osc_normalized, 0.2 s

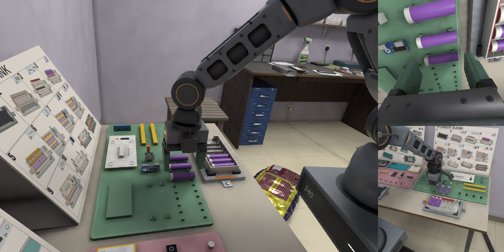R 504 -96 853, -1 0 -100, -99 -15 1, 74. Base. Camera 555 385 1192, -10 -89 -44, -99 7 9

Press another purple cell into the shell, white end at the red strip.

[0.007, 0.006, -0.030, 0.000, 0.000, 0.000, -0.57, 0.000, 0.000, 0.000]
